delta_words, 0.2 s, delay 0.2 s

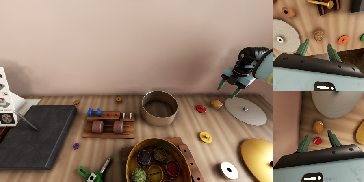R 479 435 444, 0 100 0, 50 0 -87, 61. L -734 433 45, 0 100 0, 92 0 -39, 62. Base. Head 0 44. Camera 554, 0 69 72, 100 0 0

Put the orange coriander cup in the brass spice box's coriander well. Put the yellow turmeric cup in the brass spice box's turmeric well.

R left 1 down 46 away 2 tipaway 0 L left 1 down 47 near 2 tipaway 0 E500500
